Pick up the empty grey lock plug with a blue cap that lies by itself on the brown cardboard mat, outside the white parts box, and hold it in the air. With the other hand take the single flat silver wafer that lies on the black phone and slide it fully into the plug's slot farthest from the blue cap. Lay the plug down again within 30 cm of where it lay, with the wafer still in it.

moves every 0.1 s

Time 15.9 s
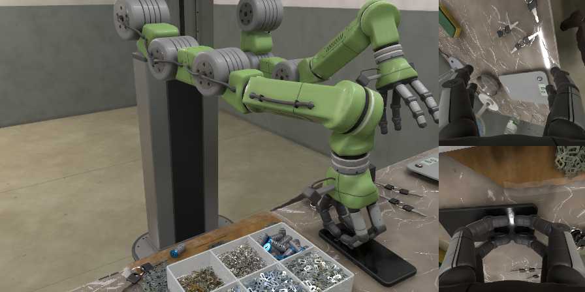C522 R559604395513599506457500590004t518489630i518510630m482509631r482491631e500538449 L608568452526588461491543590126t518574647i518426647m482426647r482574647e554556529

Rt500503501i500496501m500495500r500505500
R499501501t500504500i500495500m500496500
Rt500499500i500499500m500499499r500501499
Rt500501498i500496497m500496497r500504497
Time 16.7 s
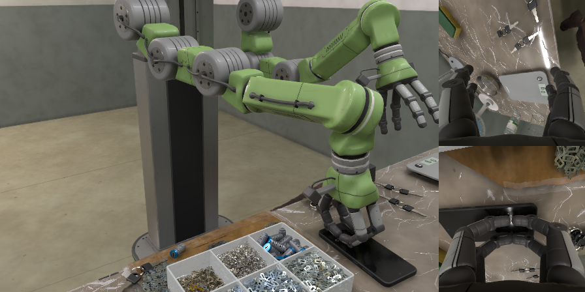C522 R560604395513599506457500590000t518491630i518507630m482506630r482494630e500538449 L607568452526588461491543590126t518574647i518426647m482426647r482574647e554556529

R498498501t500502499i500496498
R498495501r500503498
R499491501t500502499i500497498m500497498
R499490501i500497499m500497499r500502499
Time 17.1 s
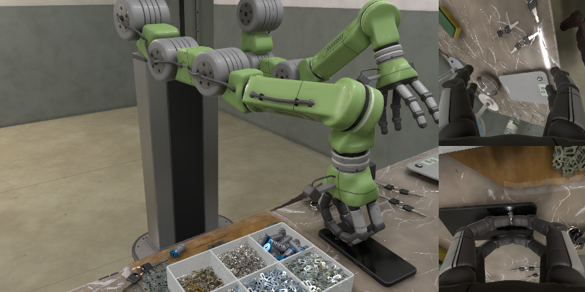C522 R559603395513599506457500590000t518491630i518507630m482506630r482494630e500538449 L608569452526588461491543590126t518574647i518426647m482426647r482574647e554556529

R498492502
R498495501
R499497501
hold
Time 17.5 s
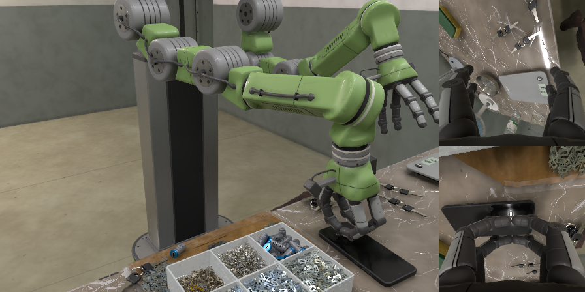C522 R559601395513599506457500590000t518491630i518507631m482506631r482494630e500537449 L607568452526588461491543590126t518574647i518426647m482426647r482574647e554556529

hold
hold
R500498503500502500500
R502498505500504500500
R506497509500508500500
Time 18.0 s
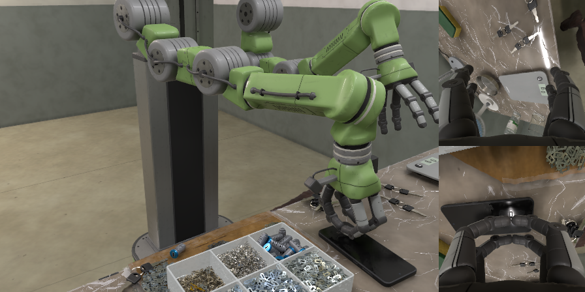C522 R560600396513599506459500591000t518491630i518507631m482506631r482494630e500537450 L607568452526588461491543590126t518574647i518426647m482426647r482574647e554556529

R509496512500513500500
R513495515499516500500
R514497518500518500500
R515499518500519500500
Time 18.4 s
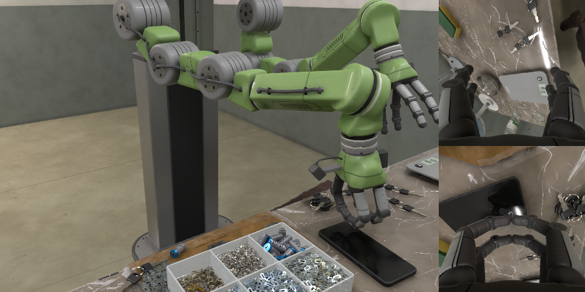C522 R565599401514599503479500598000t518491630i518507631m482506631r482494630e502541454 L608568452526588461491543590126t518574647i518426647m482426647r482574647e554556529

R515501518500520500500
R515505518500519500500
R514507517500518500500
R512509514500516500500
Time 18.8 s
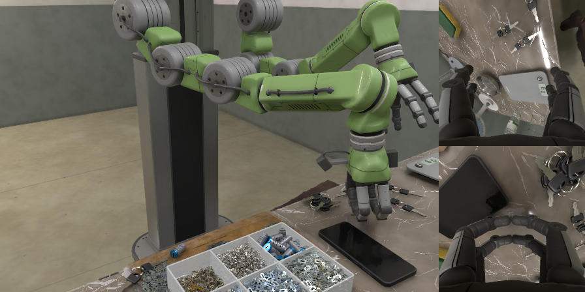C522 R573602408514599498510500600000t518491630i518507631m482506631r482494630e505544459 L608569452526588461491543590126t518574647i518426647m482426647r482574647e554556529

R508508511500512500500
R505507507500508500500
R502506504
R500506502500501499500
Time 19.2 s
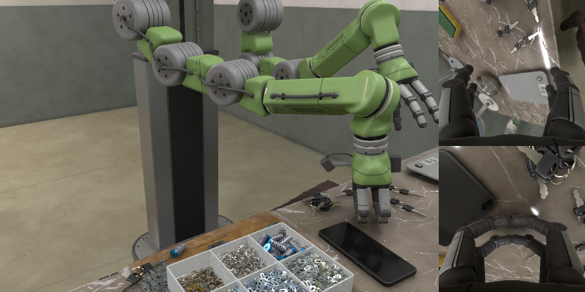C522 R575605410513599497520500598000t518491630i518507631m482506631r482494630e507546461 L608569452526588461491543590126t518574647i518426647m482426647r482574647e554556529

R499505501
R498503500
R498501500
hold
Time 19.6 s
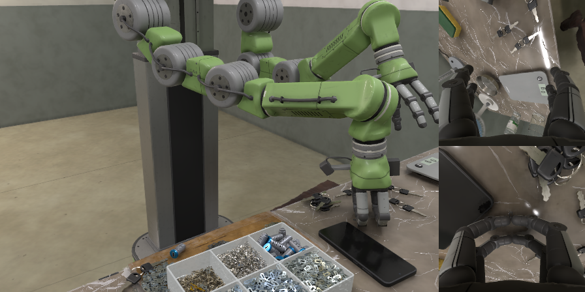C522 R575606410514599497520500598000t518491630i518507631m482506631r482494630e506547461 L608569452526588461491543590126t518574647i518426647m482426647r482574647e554556529

Rt500501500i500497498
hold
hold
Ri500498499m500498499r500502499
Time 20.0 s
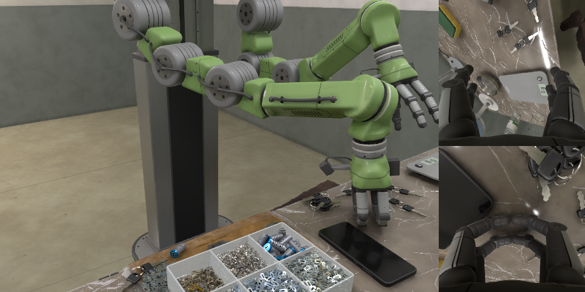C522 R575606410514599497520500598000t518491631i518507630m482506631r482494630e506547461 L608569452526588461491543590126t518574647i518426647m482426647r482574647e554556529

Rt500500499i500500501m500499500r500501500
Rt500499500i500501500m500501500r500499500
Rt500498500i500502500m500502500r500498500
Rt500497500i500503500m500503499r500497499
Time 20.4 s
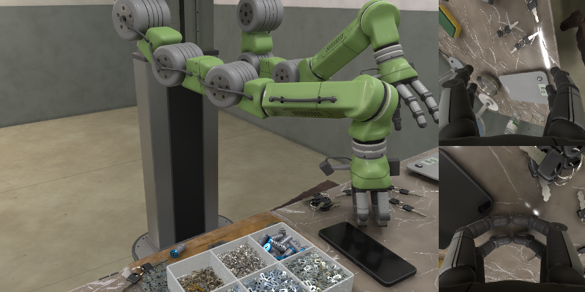C522 R575606410514599497520500598002t518490630i518508631m482507631r482492631e506547461 L608569452526588461491543590126t518574647i518426647m482426647r482574647e554556529

Rt500495500i500505500m500505500r500495500
Rt500491501i500510500m500511500r500490500
Ri500509500r500491500
Rt500493502
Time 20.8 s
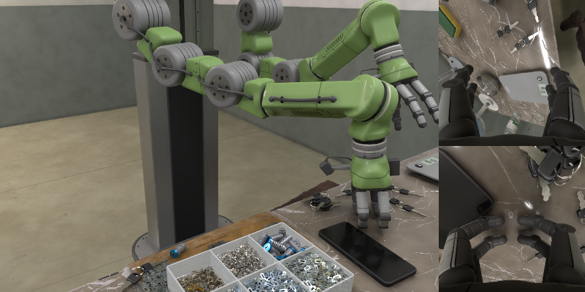C522 R575606410514599497520500598019t518482631i518517631m482518631r482483630e506547461 L608568452526588461491543590126t518574647i518426647m482426647r482574647e554556529

Rt500495501
hold
Rt500498500
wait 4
R499498501
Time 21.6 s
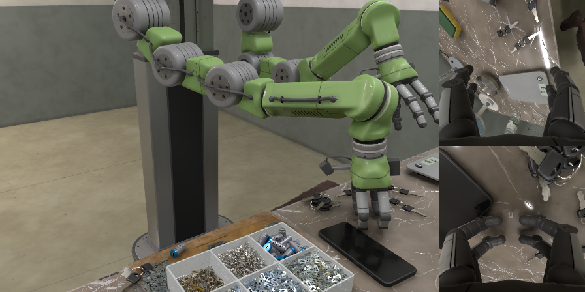C522 R575606410514599497520500598024t518479631i518519630m482519631r482481630e506547461 L608569452526588461491543590126t518574647i518426647m482426647r482574647e554556529

R499496501t500501500
R498492501
R496488501t500502500
R494483501t500502500
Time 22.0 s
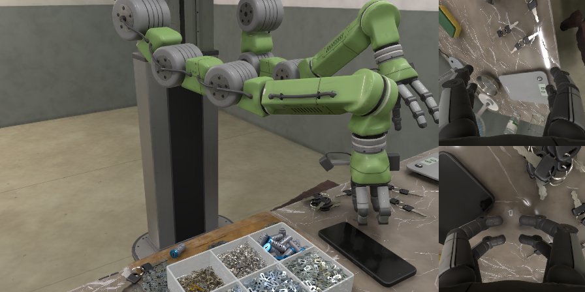C522 R574603411514599497520500598023t518480631i518519630m482519631r482481630e506547461 L608569452526588461491543590126t518574647i518426647m482426647r482574647e554556529

R492480501
R490480501
R490482502
R492486501
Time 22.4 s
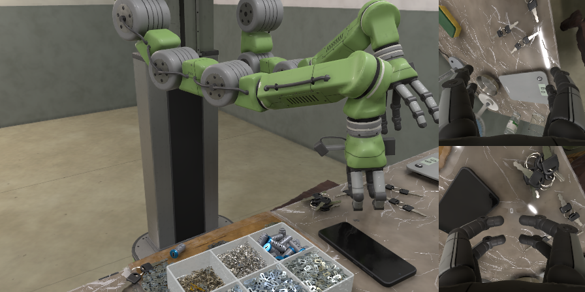C522 R571595411514599497520500598022t518481631i518519630m482519631r482481630e504547462 L608569452526588461491543590126t518574647i518426647m482426647r482574647e554556529

R494491501
hold
R498498501
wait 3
R499499500t500494506i500506506m500506506r500493506
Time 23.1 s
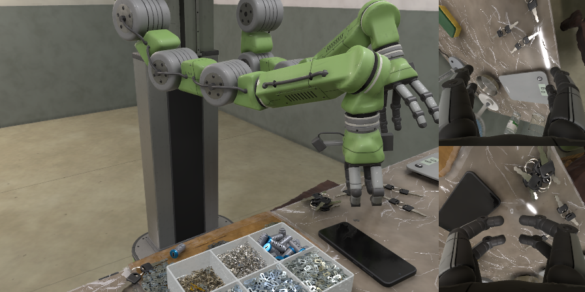C522 R570594411514599497520500598022t518481631i518519630m482519631r482481630e503546462 L608569452526588461491543590126t518574647i518426647m482426647r482574647e554556529

Rt500478515i500523515m500523515r500477515
Rt500458516i500542516m500542516r500458516
Rt500457509i500546509m500546509r500454509
Rm500531501
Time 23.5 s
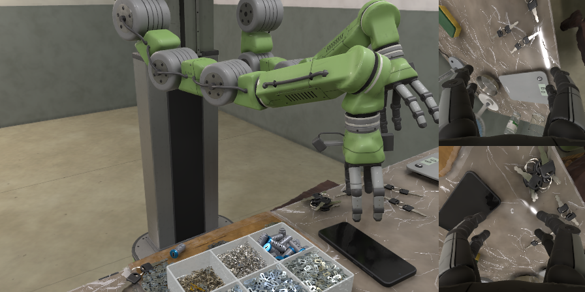C522 R570594411514599497520500598102t518441649i518559649m482559649r482441649e503546462 L608569452526588461491543590126t518574647i518426647m482426647r482574647e554556529

Rt500485498i500515498m500515498r500485498
hold
hold
hold
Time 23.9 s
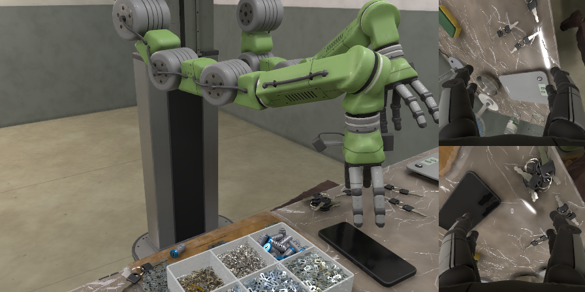C522 R570594411514599497520500598126t518426647i518573647m482574647r482426647e503546462 L608569452526588461491543590126t518574647i518426647m482426647r482574647e554556529

hold
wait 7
R496498500499499500500t500503500i500498500m500497500r500503500 L499500499t500497500i500503500m500503500r500497500
R491496499498498500500t500509500i500492500m500492500r500508500 L497501498501501500500t500492500i500509500m500509500r500491500
R484493498496495501500t500512500i500488500m500489500r500512500 L495502495t500488500i500512500m500512500r500488500
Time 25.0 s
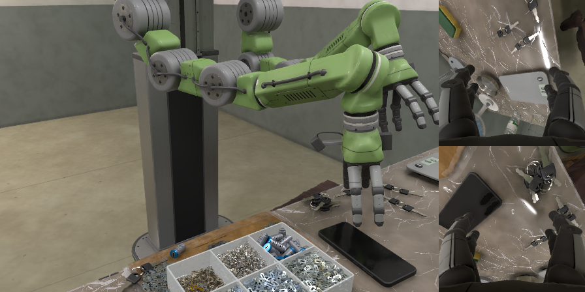C522 R570594411514599496519501598126t518428647i518572647m482572647r482428647e503547462 L608569452526588461491543590126t518572647i518428647m482428647r482572647e554556529

R478491497494493501500t500510500i500489500m500490500r500511500 L493503493501501500500t500490500i500511500m500511500r500489500
R473488495493491501500t500507500i500490500m500490500r500511500 L491505491501501500500t500492500i500511500m500511500r500489500
R469487494492490501500t500506500i500489500m500490500r500511500 L490505490502501500500t500494500i500511500m500511500r500489500
R467486493491489501500t500505500i500489500m500490500r500511500 L490505489502501500500t500495500i500511500m500511500r500489500
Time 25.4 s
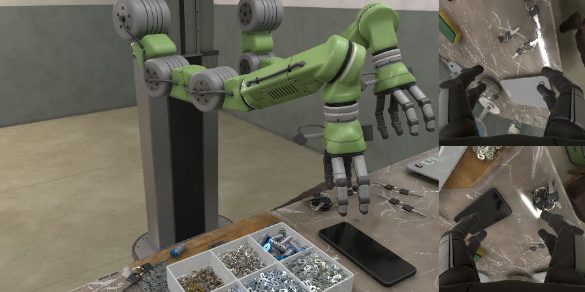C522 R559589408514598488506511599097t518442647i518556647m482556647r482445647e496551465 L604571448525589463492540591096t518558647i518445647m482445647r482555647e553556527

R467487493491489501500t500506500i500489500m500490500r500511500 L491505488501502500500t500494499i500511499m500511499r500489499
R468487493492489502500t500507500i500489500m500490500r500511500 L491507489501502500500t500493500i500511495m500511495r500489495
R468488493492489502500t500508500i500489500m500489500r500511500 L491506489502501500500t500492500i500512490m500512490r500488490
R468490493493489503500t500508500i500489500m500489500r500512500 L490506489502501500500t500491498i500513485m500513485r500487485
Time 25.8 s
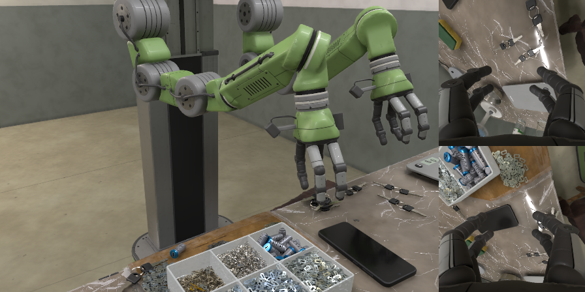C522 R546584405515596478490523597075t518451647i518542647m482544647r482458647e487555469 L601574443524590464494538592073t518549647i518461642m482461642r482539642e553556524

R467492491494489504500t500508500i500488500m500489500r500512500 L490505489501501500500t500491495i500511489m500511489r500489489
R467495490496488505500t500509500i500488500m500488500r500512500 L490506489501502500500t500491491i500510494m500510494r500490494
R467497489497488507500t500509500i500487500m500488500r500513500 L491506489502502500500t500491488i500510498m500510498r500490498
R467499489497489508500t500512499i500489499m500487499r500506499 L491505488502502500500t500489489i500512499m500512499r500488499
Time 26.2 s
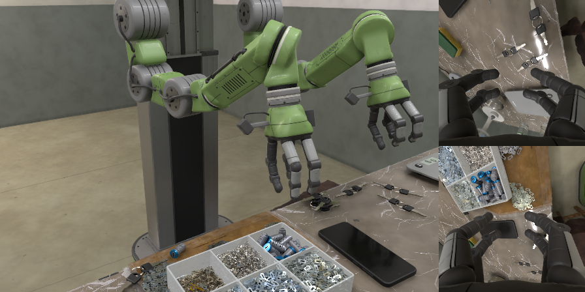C522 R534582402514596474475529593053t518460647i518530647m482532647r482471647e480556471 L597576439523591466496536593049t518538639i518473631m482473631r482527631e552556521

R468499489497489508500t500512499i500494499m500494499r500506499 L490507487502502501500t500491494i500505500m500505500r500495500
R467500489497489507500t500512500i500496500m500494500r500504500e487495501 L489507486503503501500t500492497i500505500m500505500r500495500e500500493
R467499489498488507500t500501500i500498500m500497500r500502500 L487508485505503501500t500493499
R467500489498488508500t500501500i500494499m500493499r500506499 L487508484506504501500t500494500
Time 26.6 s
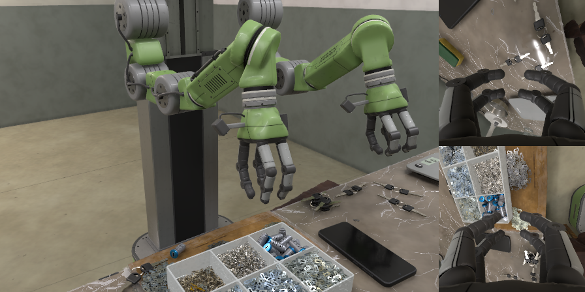C522 R519581397507596472455528585030t518475647i518521647m482522647r482479647e474554471 L592580433521593470499531595027t518525631i518482631m482482631r482518631e551554516

R467500488497488508500t500504500i500499500m500499500r500501500 L487510483506504501500t500495500
R468499489497489508500t500505500i500501500 L487510483506505501500t500495500
R468499489497489508500t500505500 L486509483506505501500t500499499i500502499m500502499r500498499
R468500489498489508500t500502499i500497499m500496499r500504499 L486509483506505501500t500497499i500506498m500506498r500494498
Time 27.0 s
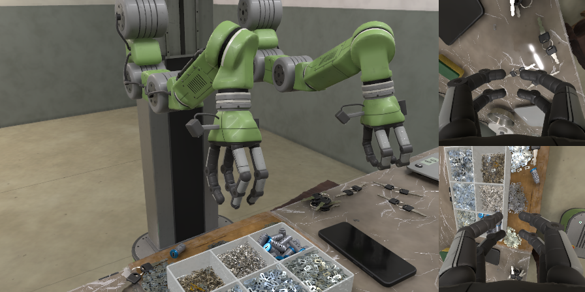C522 R505582392501595470439525575026t518478646i518520646m482520647r482480646e469554472 L587584425518596478505522598020t518519631i518483630m482483630r482517630e550550508

R469500489498489507500t500501500i500501500m500501500r500499500 L487509483506505500500t500499500i500501500m500501500r500499500
R472502489499489507500m500501500 L487509483505505500500t500498501i500498501m500498501r500502501
R475503489501490507500 L487509483505505501500
R477505488502490508500 L487510484505505501500t500499500
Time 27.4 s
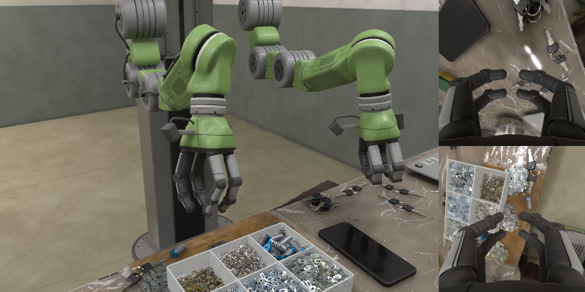C522 R493583387497595469425518564025t518479646i518520646m482520646r482480646e465554471 L581589418516598485512513598017t518517631i518484630m482484630r482516630e549545500

R478506488502491508500 L489510486505504501500
R479508488503491508500 L491511489505504501500
R480506489503492507500 L493510492504503501500
R482506490503492507500 L495511493504503501500
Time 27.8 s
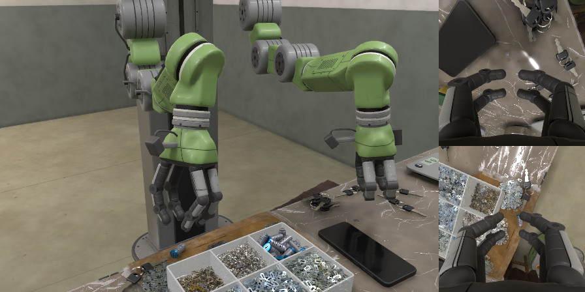C522 R484586382491596473416507554025t518479646i518521646m482520646r482479646e464552467 L577593413514599492517505598018t518517631i518483631m482483631r482517631e549540493

R485505492502493506500 L495511494503503500500
R489503494501495504500 L496510495503503500500
R493501497500497503500 L496509497502502501500
R497500499 L498505498502502501500
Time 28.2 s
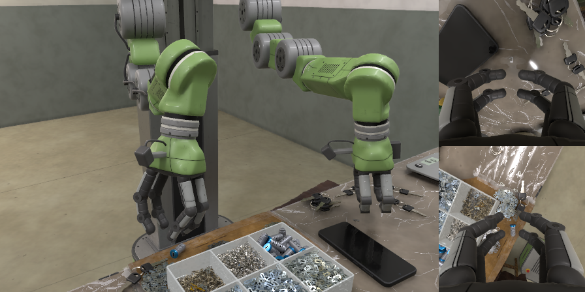C522 R479588379486596474412501548025t518479646i518521646m482520646r482479646e463551465 L575598410514599496521501598018t518517631i518483631m482483631r482517631e548537488

L498503500
Le500502498
R500499502
hold
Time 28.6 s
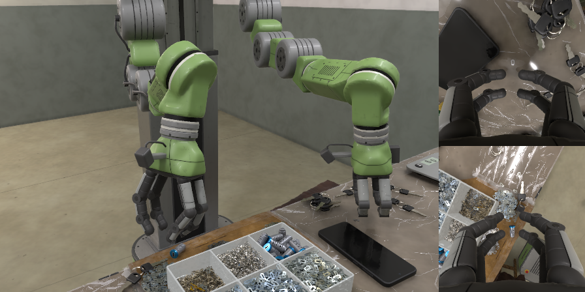C522 R478588378486596474412500547025t518479646i518521646m482520646r482479646e463551465 L575599410513599497522500598018t518517631i518483631m482483631r482517631e548537487

R500498501500500500500
hold
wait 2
R501499502 L501499502
R502499502 L501499503
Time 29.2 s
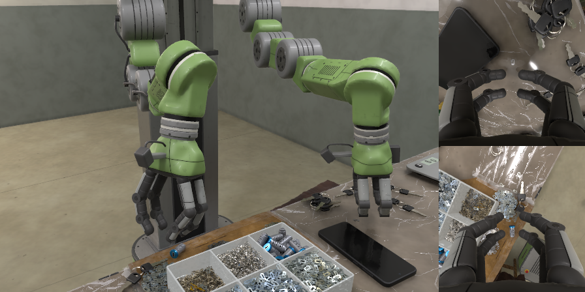C522 R478588378486596474412500547025t518479646i518521646m482520646r482479646e463551465 L575599410513599497522500598018t518517631i518483631m482483631r482517631e548537487

L501499503
hold
hold
hold
R500501501 L500501502
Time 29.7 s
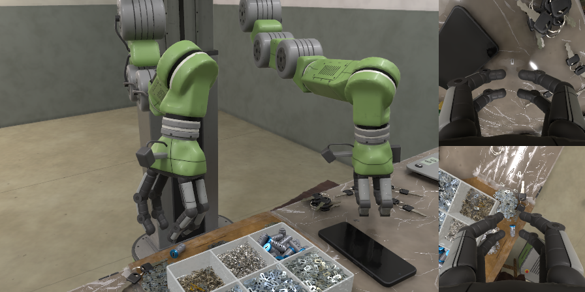C522 R479588379486596474412500547025t518479646i518521646m482520646r482479646e463551465 L575599410513599497522500598018t518517631i518483631m482483631r482517631e549537487

R501504502 L500503502
R501509502 L501506502500499500500
R501513503 L501508503
R500516503 L501509503500499500500
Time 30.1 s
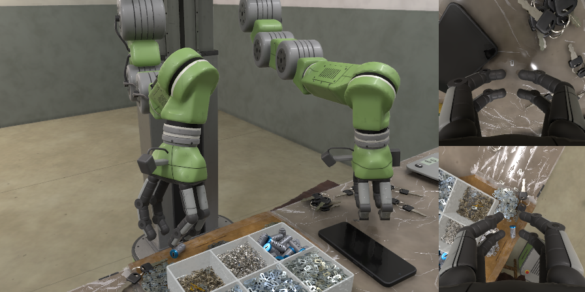C522 R479591379486596474412500548025t518479646i518521646m482520646r482479646e463553465 L575601410513599498521499598018t518517631i518483631m482483631r482517631e549538487

R500516503 L500508502
R500515502 L500507502
R501511501 L500506502
R501508502e500502500 L500504502
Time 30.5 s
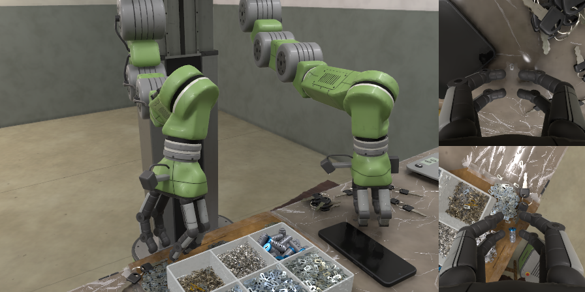C522 R479597379486596474412500547025t518479646i518521646m482520646r482479646e463556466 L575605410513599498520499598018t518517631i518483631m482483631r482517631e549539487

R500505502e500500500 L500503502
R500503502e500500499
R500502501e500501498 L500501502
Re501500499
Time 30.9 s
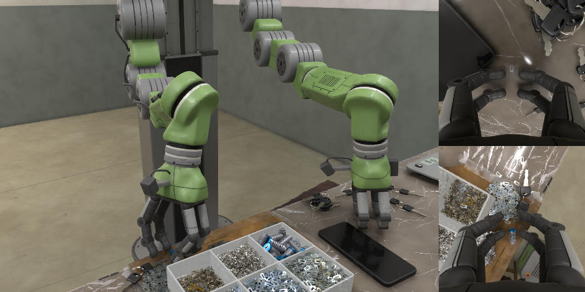C522 R479600379486596474412500547025t518479646i518521646m482520646r482479646e463557467 L575606410513599498520499598018t518517631i518483631m482483631r482517631e549540487

hold
hold
R500500502
R500501501
R500501501
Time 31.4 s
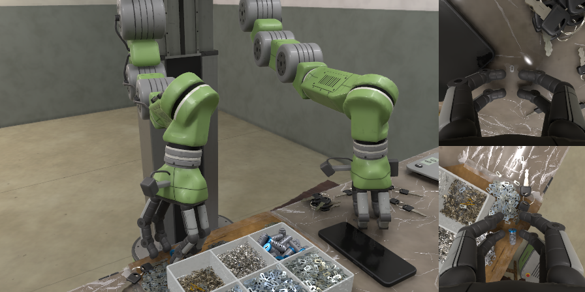C522 R479600379486596474412500547025t518479646i518521646m482520646r482479646e463557467 L575606410513599498521499598017t518517630i518483630m482483631r482517631e549540487

R500501500
R499501501
R499502501
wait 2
R500501501t500505500i500496500m500496500r500504500 Lt500495500i500505500m500505500r500495500
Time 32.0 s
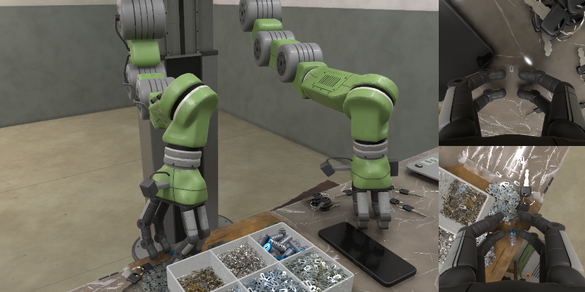C522 R479601379486596474412500547025t518479646i518521646m482520646r482479646e463557467 L575606410513599498520500598017t518517630i518483630m482483631r482517631e549539487

R499501502
R499500502t500505500i500496500r500504500 L500499501t500495500i500505500m500505500r500495500
Rt500505500i500496500m500496500r500504500 Lt500497500i500505500m500505500r500495500
Rt500505500i500496500m500496500r500504500 Lt500497500i500505500m500505500r500495500
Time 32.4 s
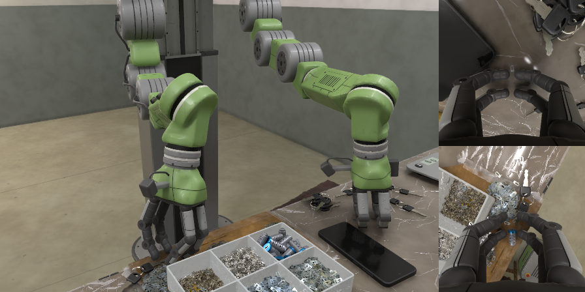C522 R479600379486596474412500547013t518487646i518515646m482516646r482483646e463557467 L575606410513599498520499598005t518510630i518490630m482490631r482510631e549539487

Rt500505500i500496500m500496500r500504500 Lt500497500i500505500m500505500r500495500
Rt500505500i500495500m500496500r500504500 Lt500496500i500505500m500505500r500495500
Rt500505500i500495500m500496500r500505500 L500500502t500496500i500504500m500504500r500496500
Rt500505500i500495500m500501500r500501500 Lt500500499i500502498m500502498r500498498
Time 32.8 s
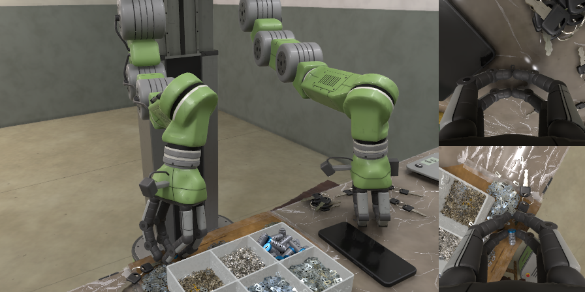C522 R479600379486596474412500547002t518492646i518511646m482513647r482485647e463557467 L575606410513599498521500598000t518508631i518492631m482493632r482507632e549539487

Rt500504500i500495500m500501500r500499500 Lt500498497i500506496m500505496r500495496
Ri500495500
Rt500502499i500497499m500496499r500504499 Lt500496498m500505497r500495497
Rt500503498i500495497m500494498r500506498
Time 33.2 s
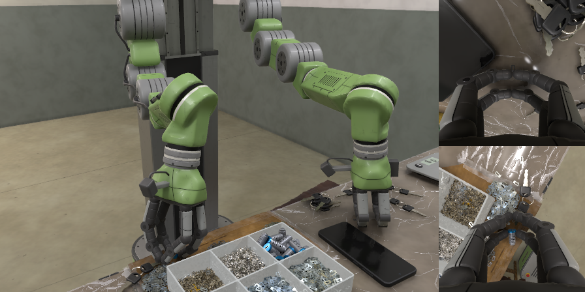C522 R479600379486596474412500547000t518495647i518508647m482514646r482485647e463557467 L575606410513599498520500598000t518509630i518493630m482494630r482506630e549539487

R500499502 L500499502t500497499m500504498r500496498
R500497502t500504498m500494498r500506498 L500498502i500505498
R500494501 L500496502
R500490501 L500494502i500504498m500503499r500497499
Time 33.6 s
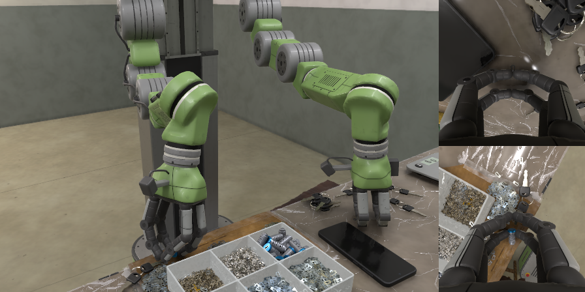C522 R479600379486596474412500547000t518495646i518508646m482512646r482487646e463557467 L575606410513599498520499598000t518509631i518493631m482494630r482506630e549539487

R500488501t500503499 L500492502
R500487501m500495499 L500491502t500498499
R500488501 L500493502
R500491501r500505499 L500494502
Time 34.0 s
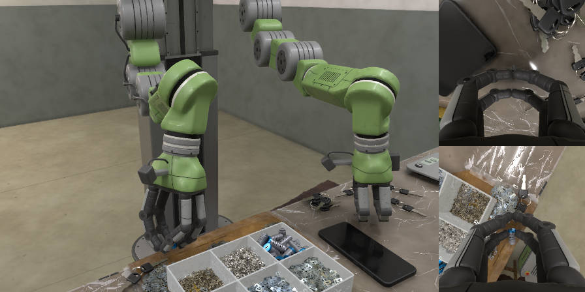C522 R479595379486596474412500547000t518495646i518508646m482512647r482487646e463554466 L575603410513599498520499598000t518509631i518493631m482494631r482506631e549538487

Ri500496499
R501497501t500502499
Rm500496498 Li500503498
Ri500496498
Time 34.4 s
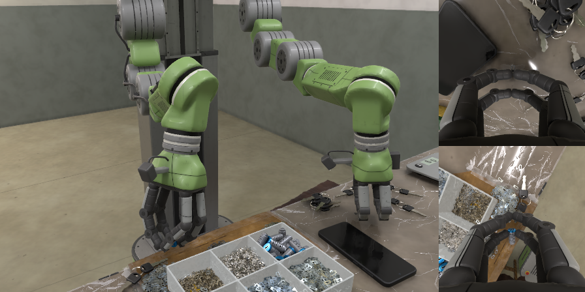C522 R479594379486596474412500547000t518495646i518508647m482512647r482487647e463554466 L575602410513599498521499598000t518509631i518493631m482494631r482506631e549538487

R500499502
hold
hold
hold
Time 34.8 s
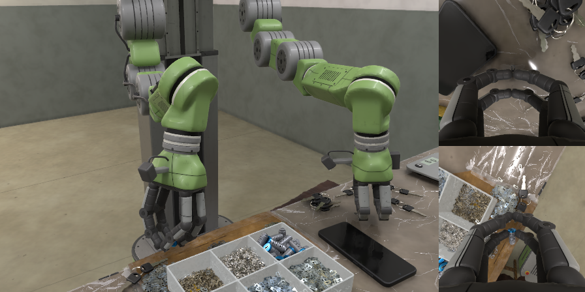C522 R479594379486596474412500547000t518495646i518508646m482513646r482487647e463554466 L575602410513599498521499598000t518509631i518493631m482494631r482506631e549538487

hold
hold
hold
Ri500497499
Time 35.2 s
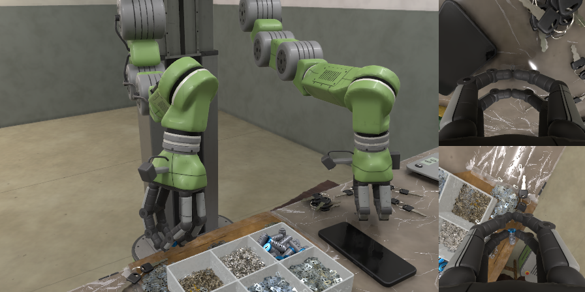C522 R479594379486596474412500547000t518495646i518508646m482513646r482487647e463554466 L575602410513599498521499598000t518509631i518493631m482494631r482506631e549538487

hold
hold
hold
hold
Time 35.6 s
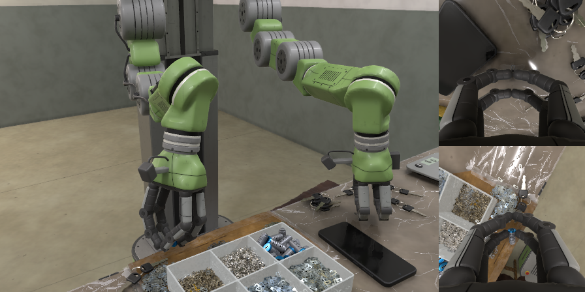C522 R479594379486596474412500547000t518495646i518508646m482513646r482487647e463554466 L575602410513599498521499598000t518509631i518493631m482494631r482506631e549538487

hold
hold
hold
hold
